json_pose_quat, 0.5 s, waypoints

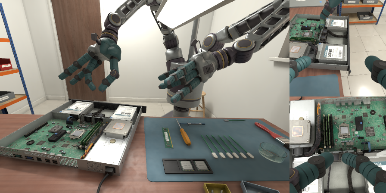R 968 21 184, 49 30 -82, 52 -86 -1, 16, tips 0 -23 232, 37 163 208, 0 21 234, -37 165 206. L 735 225 212, 56 -71 -42, -78 -62 2, 117, tips 0 74 232, 37 -164 207, 0 -71 235, -37 -164 207. Camera 1247 565 358, -70 -62 -36, -68 73 4
{"right": {"position": [0.968, 0.021, 0.184], "rotation": [0.085, -0.919, -0.254, -0.290], "gripper": 0.016, "thumb": [0.000, -0.023, 0.232], "index": [0.037, 0.163, 0.208], "middle": [0.000, 0.021, 0.234], "ring": [-0.037, 0.165, 0.206]}, "left": {"position": [0.735, 0.225, 0.212], "rotation": [0.241, 0.763, -0.360, 0.480], "gripper": 0.117, "thumb": [0.000, 0.074, 0.232], "index": [0.037, -0.164, 0.207], "middle": [0.000, -0.071, 0.235], "ring": [-0.037, -0.164, 0.207]}}

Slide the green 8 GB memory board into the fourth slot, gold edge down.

{"right": {"position": [0.857, -0.096, 0.274], "rotation": [0.218, -0.898, -0.196, -0.327], "gripper": 0.015, "thumb": [0.000, -0.024, 0.232]}, "left": {"position": [0.826, 0.337, 0.068], "rotation": [0.095, 0.885, -0.393, 0.232], "gripper": 0.118, "middle": [0.000, -0.072, 0.235]}}
